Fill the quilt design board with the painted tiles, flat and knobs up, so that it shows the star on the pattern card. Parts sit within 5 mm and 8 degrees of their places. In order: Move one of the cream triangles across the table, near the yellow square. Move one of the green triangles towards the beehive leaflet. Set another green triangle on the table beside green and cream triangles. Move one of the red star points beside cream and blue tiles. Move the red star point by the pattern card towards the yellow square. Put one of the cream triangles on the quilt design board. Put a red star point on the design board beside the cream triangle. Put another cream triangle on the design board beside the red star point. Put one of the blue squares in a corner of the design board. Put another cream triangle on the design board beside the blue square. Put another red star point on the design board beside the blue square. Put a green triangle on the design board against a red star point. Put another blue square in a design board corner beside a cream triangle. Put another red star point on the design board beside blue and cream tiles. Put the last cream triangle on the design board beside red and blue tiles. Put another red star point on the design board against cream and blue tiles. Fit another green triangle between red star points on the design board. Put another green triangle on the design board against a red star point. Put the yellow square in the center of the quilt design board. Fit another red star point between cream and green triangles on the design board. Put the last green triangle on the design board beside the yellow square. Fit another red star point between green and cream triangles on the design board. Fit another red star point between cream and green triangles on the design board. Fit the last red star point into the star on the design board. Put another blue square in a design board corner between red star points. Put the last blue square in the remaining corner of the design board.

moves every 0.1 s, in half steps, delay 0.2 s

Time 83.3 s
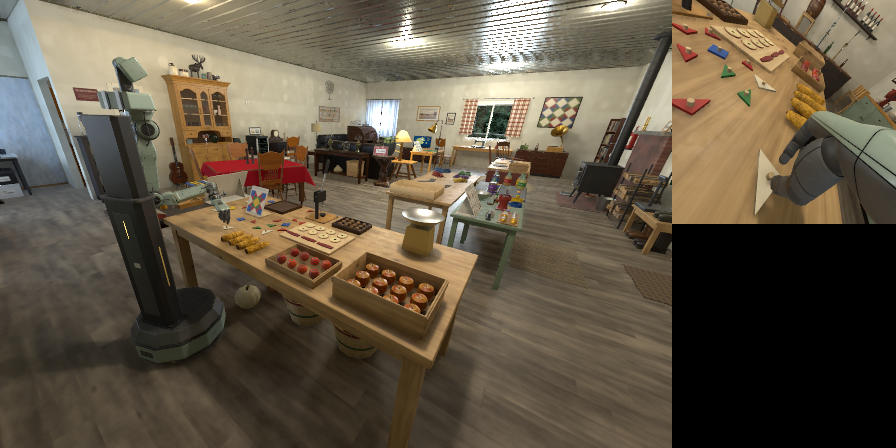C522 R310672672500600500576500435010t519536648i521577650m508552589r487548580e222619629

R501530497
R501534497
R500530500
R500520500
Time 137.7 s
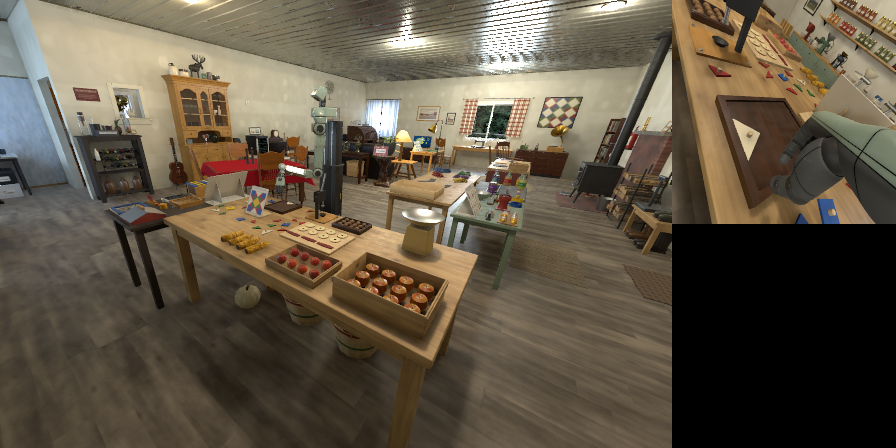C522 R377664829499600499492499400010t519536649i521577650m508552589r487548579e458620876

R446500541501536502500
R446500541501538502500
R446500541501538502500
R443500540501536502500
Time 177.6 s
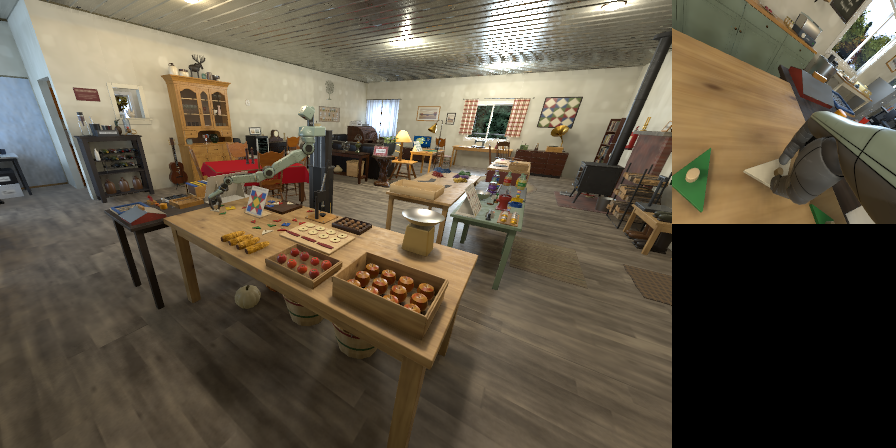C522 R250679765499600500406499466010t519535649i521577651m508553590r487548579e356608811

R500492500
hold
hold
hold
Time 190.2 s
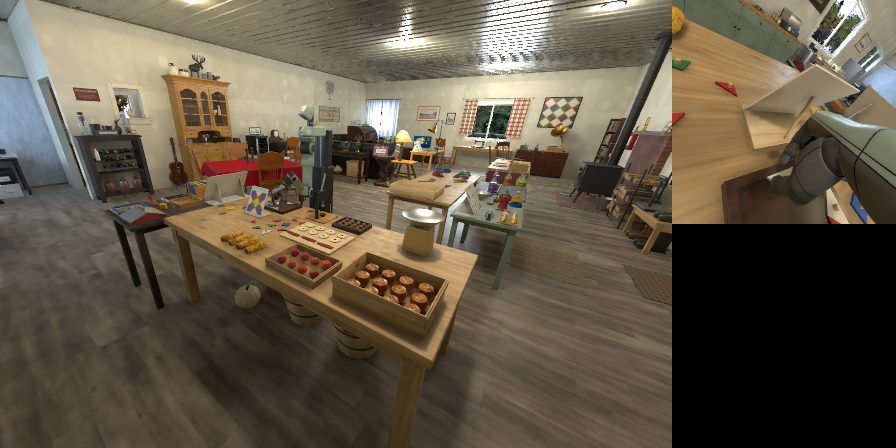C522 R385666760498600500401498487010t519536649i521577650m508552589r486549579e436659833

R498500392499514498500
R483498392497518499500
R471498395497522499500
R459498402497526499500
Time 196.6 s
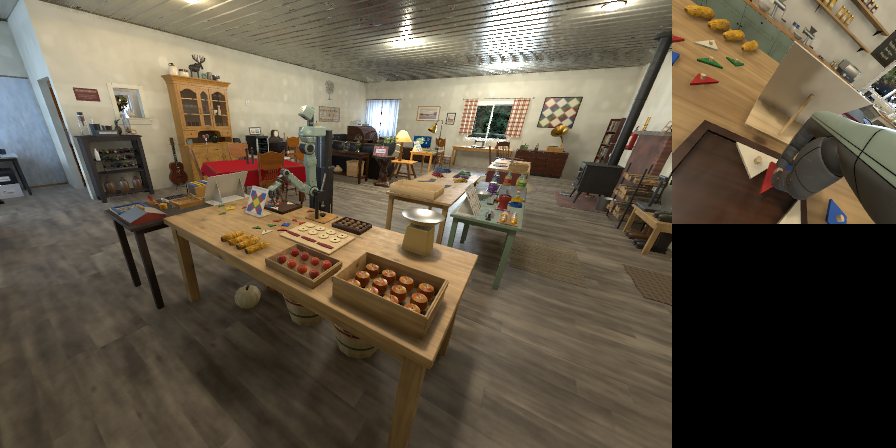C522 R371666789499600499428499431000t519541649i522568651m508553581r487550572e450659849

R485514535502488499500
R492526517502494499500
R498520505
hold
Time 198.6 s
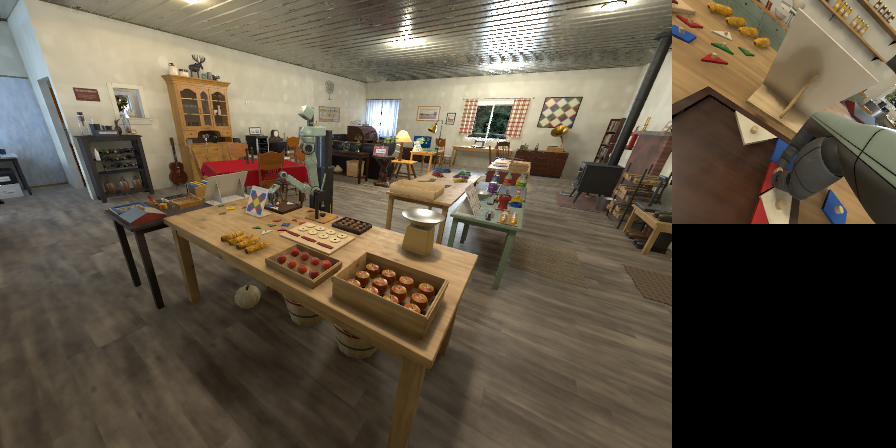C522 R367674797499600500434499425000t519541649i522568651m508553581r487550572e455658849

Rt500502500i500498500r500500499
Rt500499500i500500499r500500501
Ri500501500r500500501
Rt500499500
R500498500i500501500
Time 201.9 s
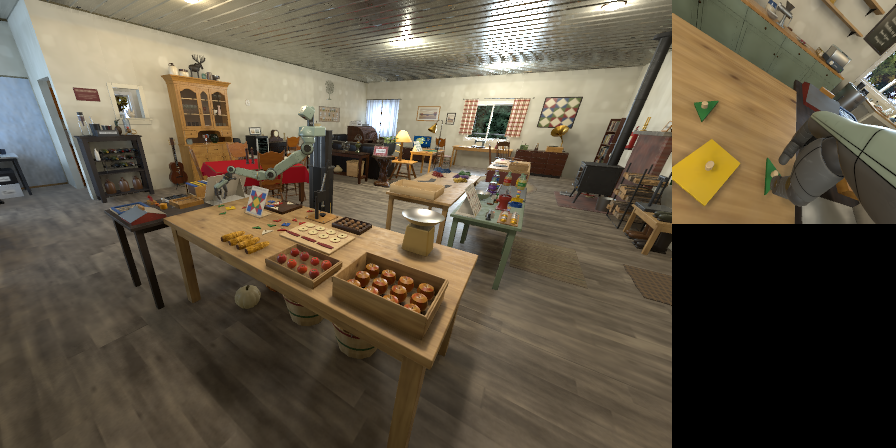C522 R249666795500600500424500436010t519535648i521576650m508553590r487549579e353612831

R497532499501502502500
hold
hold
R500500500
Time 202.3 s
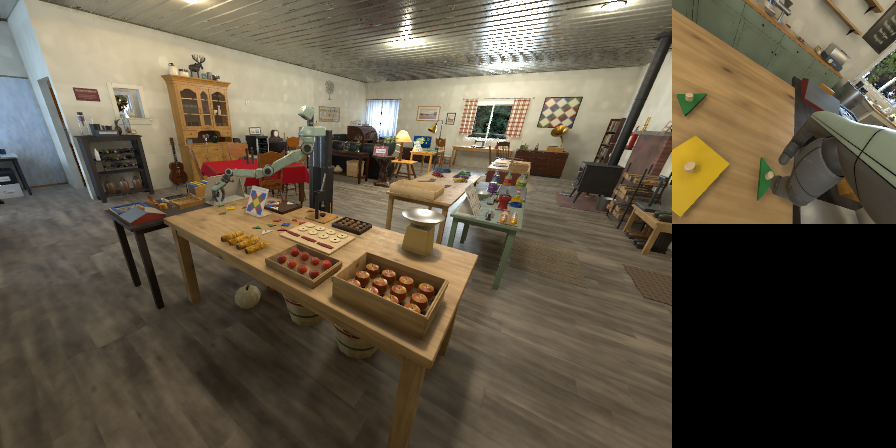C522 R246671795500600500423500436010t519535648i521576650m508553590r487549579e351609830

R500502500
R499516498
R498534496
R498536496
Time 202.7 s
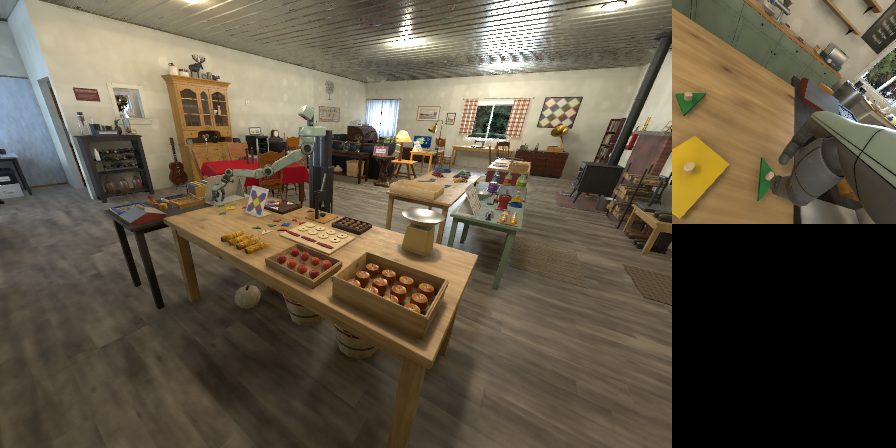C522 R246672795499600500423499437010t519535648i521576650m508553590r487549579e351609830

R497530499
R500518500
hold
hold
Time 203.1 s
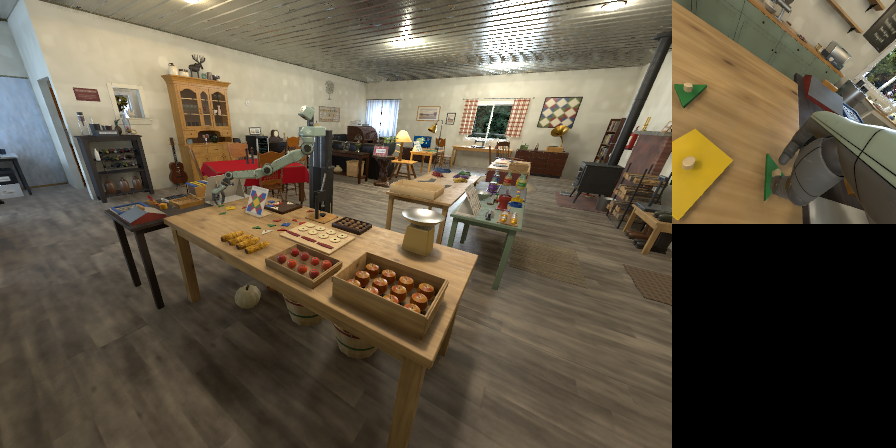C522 R245679794500600500423500437010t519535648i521576650m508553590r487549579e349605830

hold
Rt500502500i500497500
Rt500504500i500494500
hold
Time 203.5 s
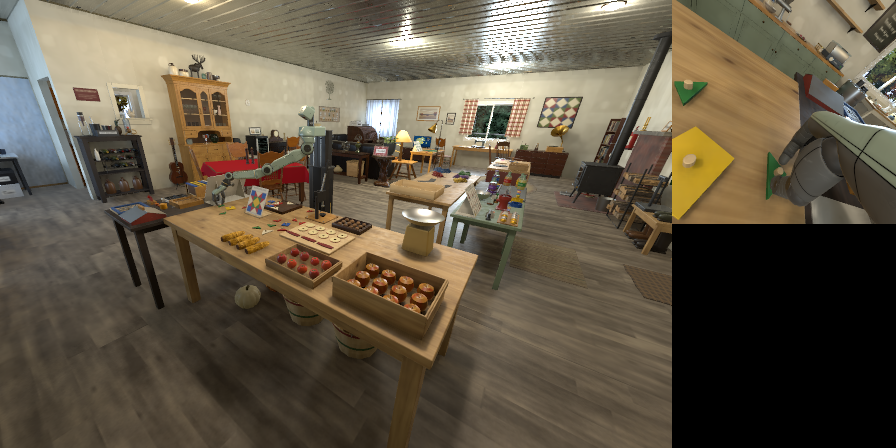C522 R245679794499600500423499437010t519536648i521576650m508553590r487549579e350606830

Rt500504500i501494500
Rt500503500i501494500
Rt500503500i501494500
Rt500501500i500496499
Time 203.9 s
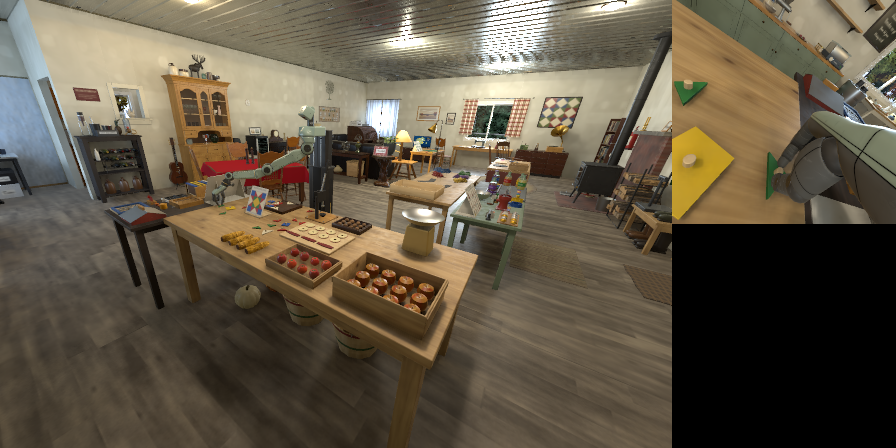C522 R245679794499600500423499437002t519540649i522569651m508553590r487549579e350606830

Rt501504499i501495498m500500496r500500497
R500490500r500500496
R502464499t501508498i501493498m500500496
R509448500500498500500t500506499i500495499m500500496r500500497
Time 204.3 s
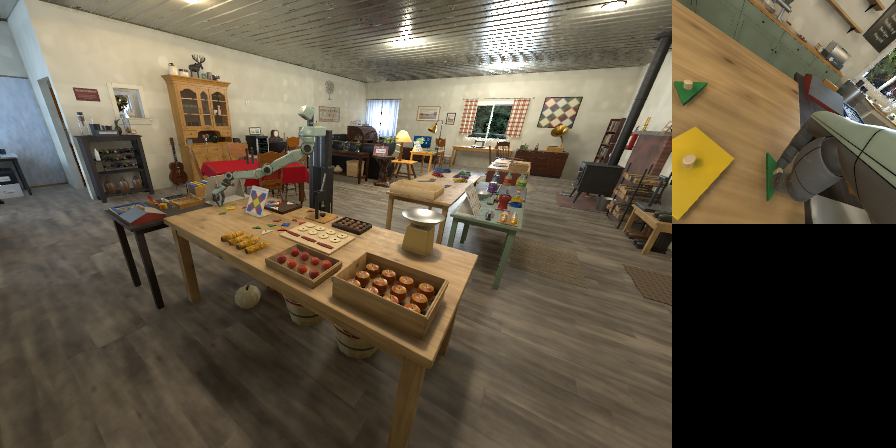C522 R245678794499600500423499437001t520540649i522567650m508553587r487549577e350606830

R524456500500496500500m500500496r500501497
R537466499500494500500t500505499
R543472499499494498500t501505499i501494498
R548476499499494498500
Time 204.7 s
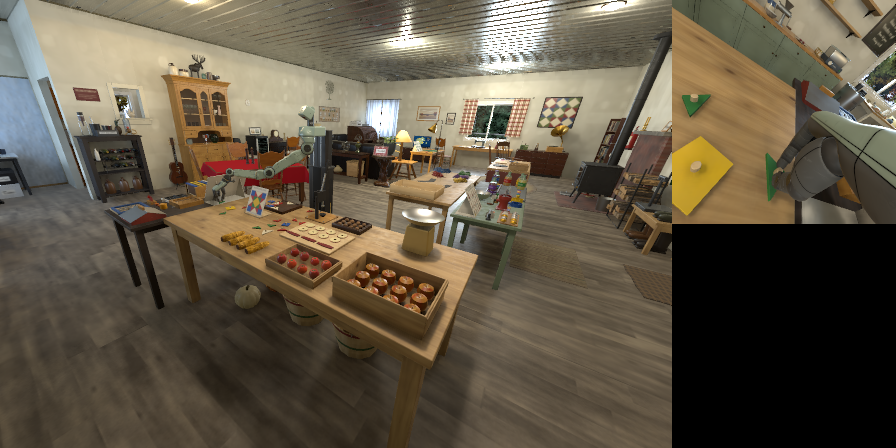C522 R250669794498600500424498435000t519541649i522567651m508553582r487549573e356616831

R564484500501492497500t501506498i501493498m500500499r500500499
R578492498501488497500i501494498
R591496497499486498500m500500499
R602500499499486498500m500500499r500501499
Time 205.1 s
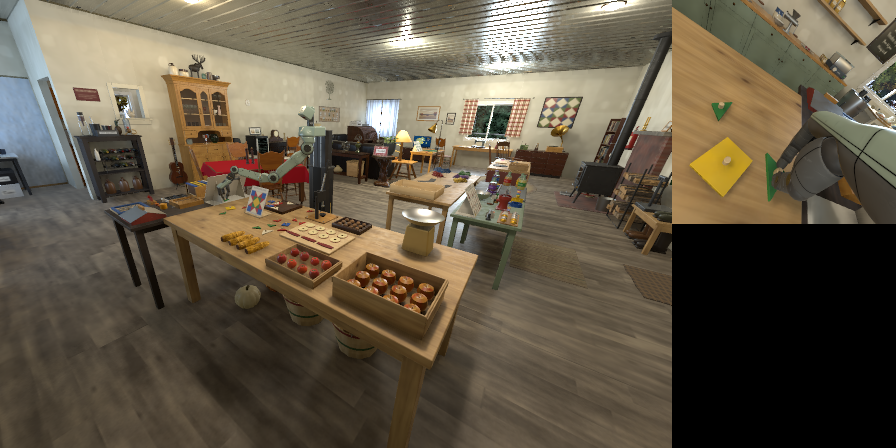C522 R263665794498600500428499430000t519541649i522567651m508553581r487550572e365628832

R610504497501484497500
R612504497501484497500
R612502497500484496500
R610502497500484496500
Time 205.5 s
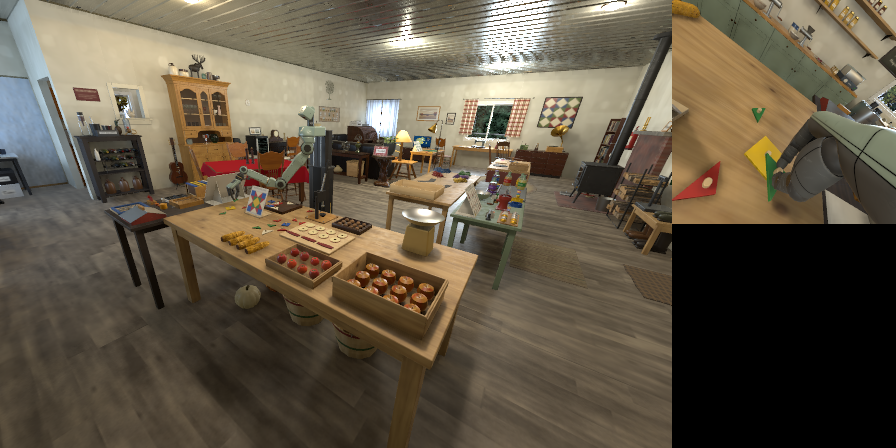C522 R286665794497600500436498423000t519541648i522567651m508553580r487550571e381641833

R610504497501484497500
R613504498500484496500
R613502498500484496500
R610502497501484497500
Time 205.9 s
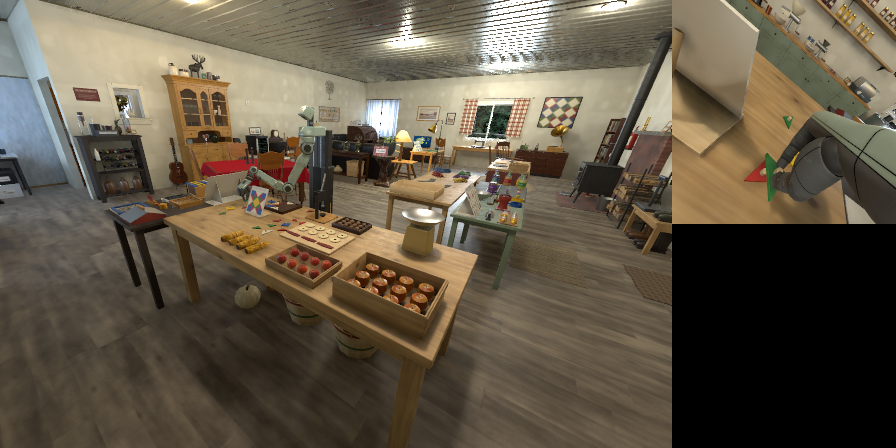C522 R310665794497600500446498416000t519541648i522567651m508553580r487551571e397651835

R610504497501482497500
R610504497500482496500
R610502497500484496500
R611502499501484497500
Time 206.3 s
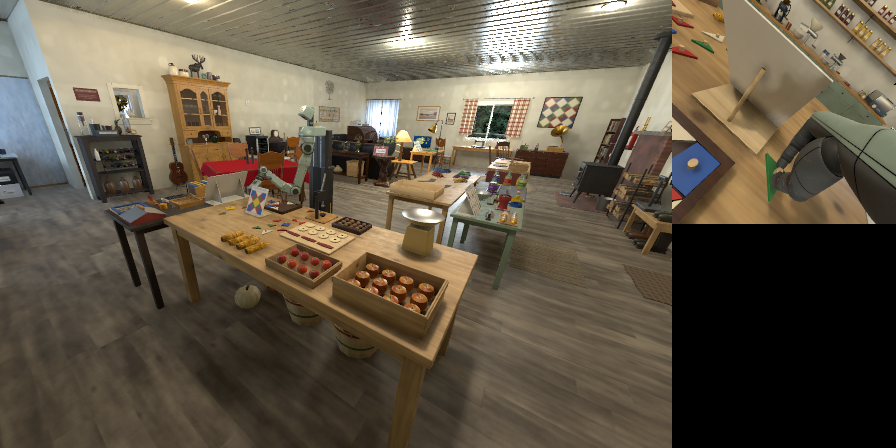C522 R335665793498600500456499410000t519541648i522567651m508553580r487551571e414657838

R611502499501484497500
R612502497499484498500
R606504497498484496500
R598504499500486496500
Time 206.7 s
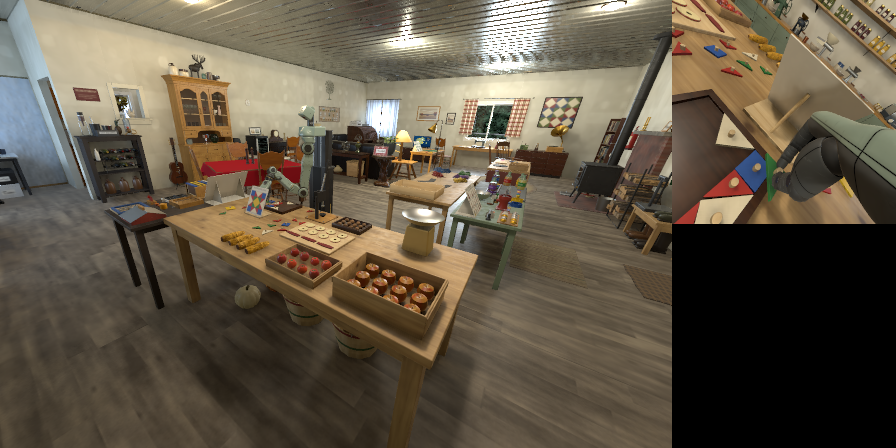C522 R359665793497600500466499406000t519541648i522567651m508553580r487551571e432660841

R572510499501490497500
R539524498
R513524499
R502512499499498498500t502505499i501496499
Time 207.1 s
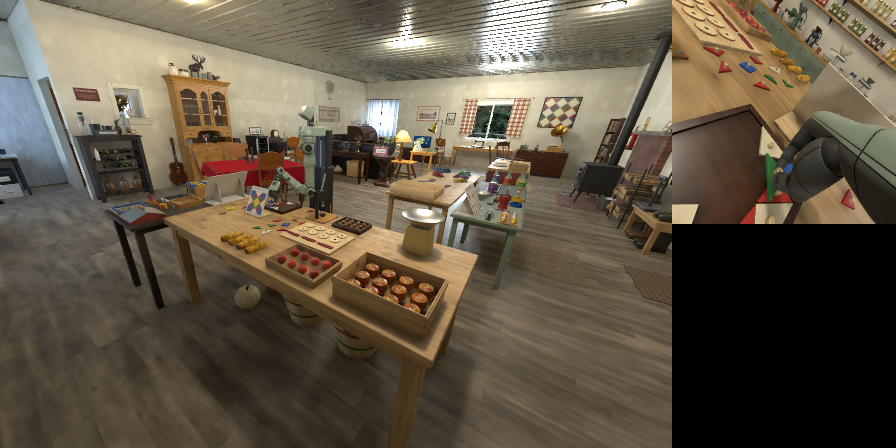C522 R374668793498600500473499404000t519541648i522567651m508553580r487551571e445660845

R500502500499498498500m500500501r500499501
hold
R500500500
R499502498500504500500
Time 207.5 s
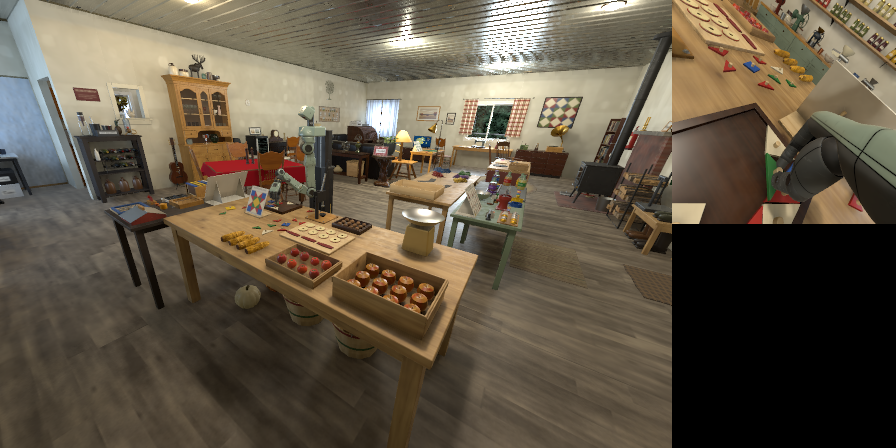C522 R375669793499600500474500403000t520541649i522567651m508553581r487550572e446660845

R499508498500510500500
R499510498500514500500
R500510500500514500500
R500510500500510500500
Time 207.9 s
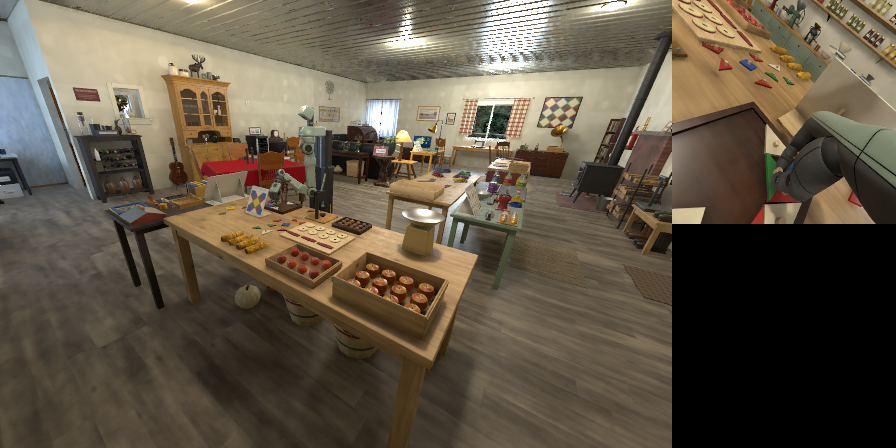C522 R374671792499600500468500405000t520541649i522568651m508553581r487550572e448659846

R499512498
R500512500501502502500
R500510500
R497506499
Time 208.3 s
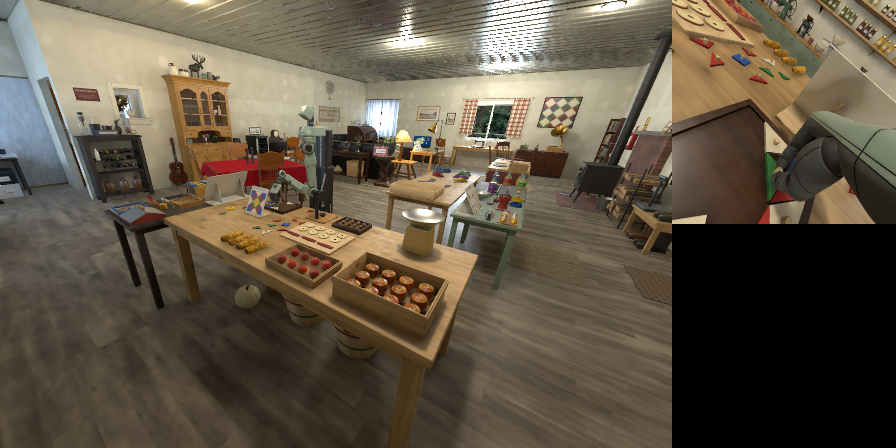C522 R374673792499600500463500407000t520541649i522568651m508553581r487550572e451659847

R496504500
R494502501
R496502500
R500502500
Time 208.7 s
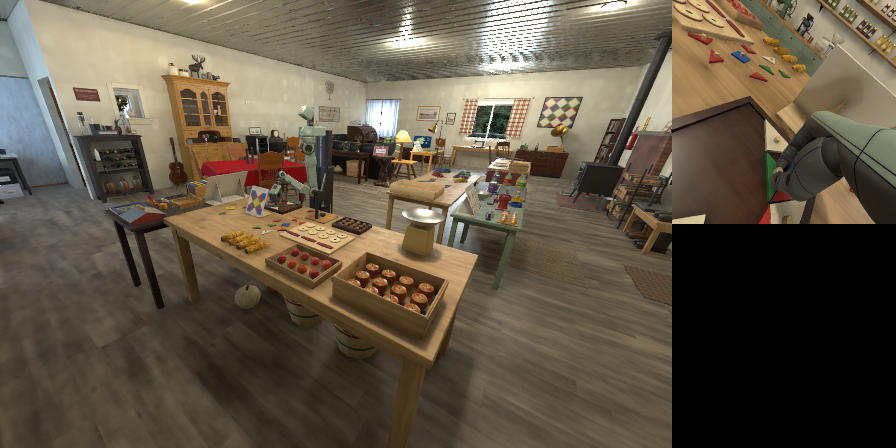C522 R373674792499600500463500407000t520541649i522568651m508553581r487550572e451659847

hold
hold
Rm500500501r500500501
Rt500502499i500498499
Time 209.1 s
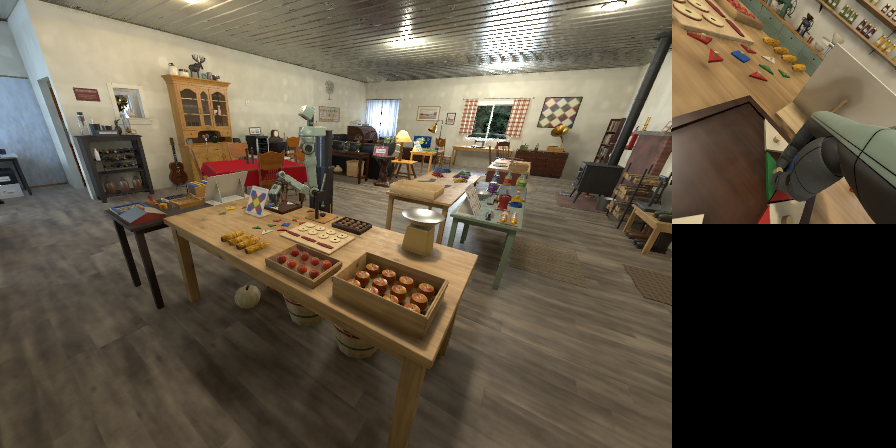C522 R373675792499600500463500407001t520541649i522567651m508553582r487550573e451659847

R500498500t500499500i500501500m500500499r500500499
Rm500500499r500500499
Ri500501500
Rt500499500i500501500
Rt500498500i500502500
R500498500t500495500i499505500m500500501r500500501
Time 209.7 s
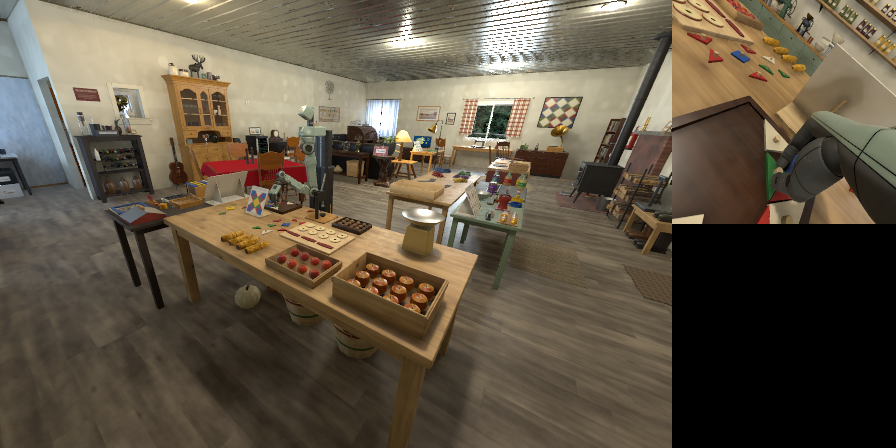C522 R373674792499600500463500407003t520539649i522569651m508553581r487550572e451659847

R499494498t500495500i499508500m500500503r500499504
R502476495t500497500m500501504r500499506
R507458486500496500500t500499500i499503499m500501504r500499505
R519460454500492500500t500501500m500500503r500500503
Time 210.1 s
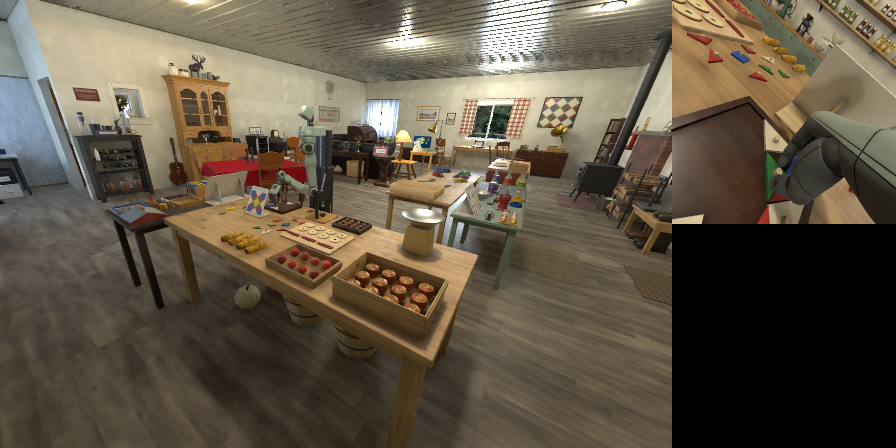C522 R373673792499600500463500407010t520535649i521575651m508553583r487549575e450659847

R530476424499488498500m499500502r500500502
R536488408499484498500m499500502
R540496402500484500500t500501500m500500502
R540498402498484501500
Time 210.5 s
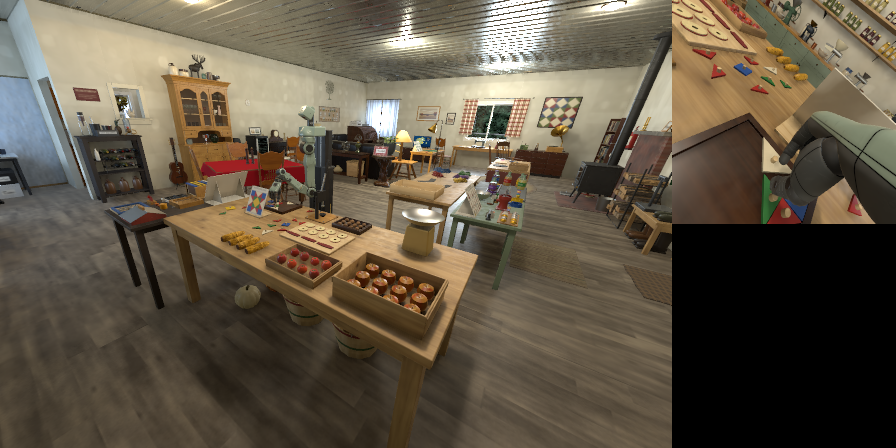C522 R378666780499600500470500405011t520535649i521576650m508553587r487548579e442660845

R540500402497484499500
R540500402497484499500m500499501
R540500402497484499500
R540500402497484499500
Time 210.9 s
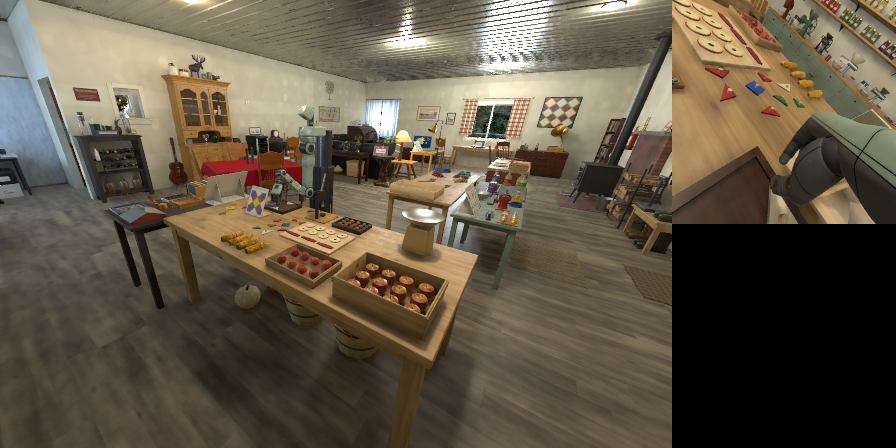C522 R387666759499600501482501402010t520536649i521577650m508553588r487548579e434660838

R540500402497484499500
R540500402497484499500
R540502402497484499500
R539502400497484499500
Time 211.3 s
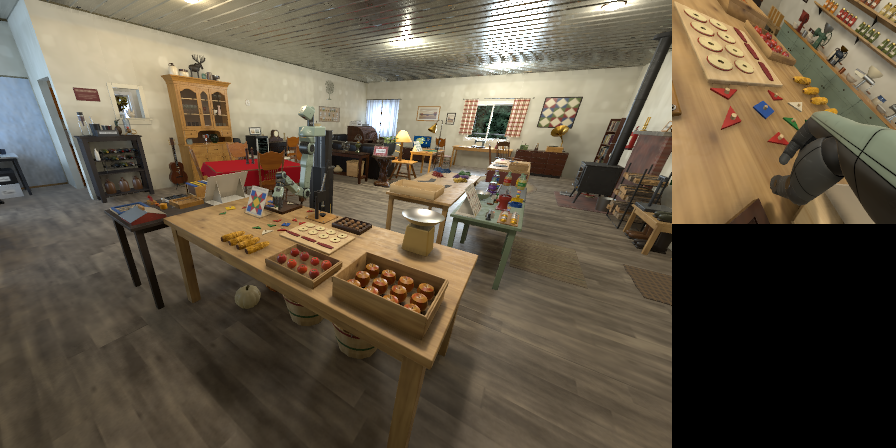C522 R396666737499600501494501400010t520536649i521577650m508552589r487548579e429658825

R537500401497484499500
R538502402498484501500
R538504402498484501500
R535510410497486499500
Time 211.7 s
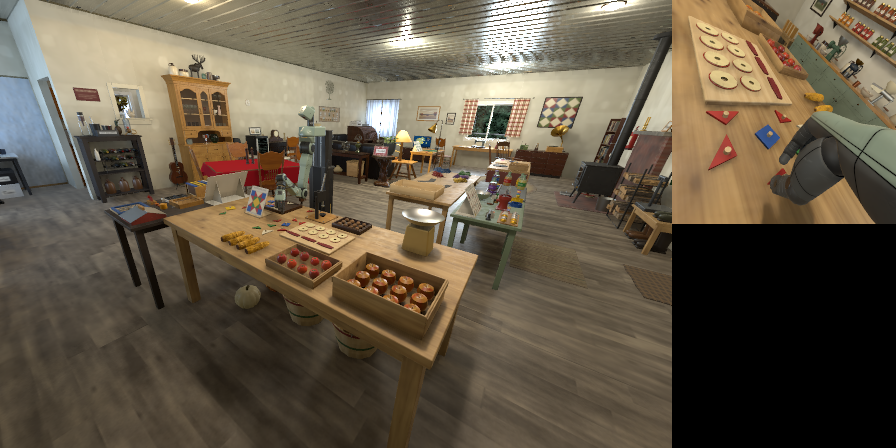C522 R404666715499600501506501400010t520536649i521577650m508552589r487548579e426653810

R530516424497488499500
R518526453497492499500
R505534482
R499526498
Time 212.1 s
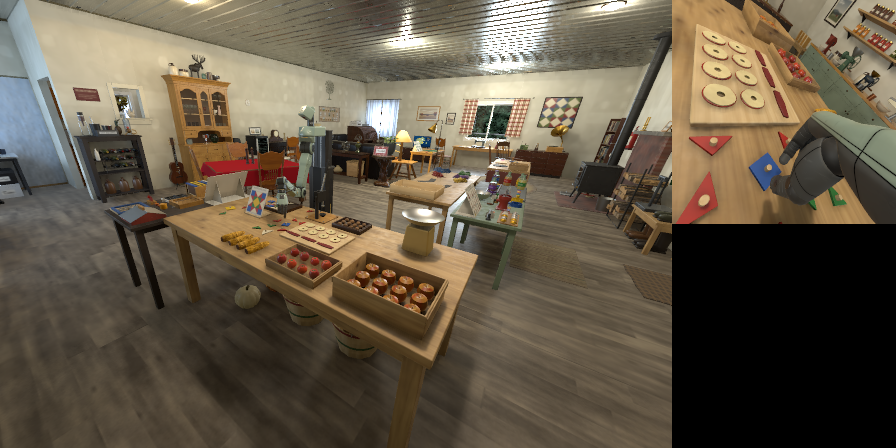C522 R412669697499600501516501401010t520536649i521577650m508552589r487548579e425649799

R498512501
hold
hold
R498514501
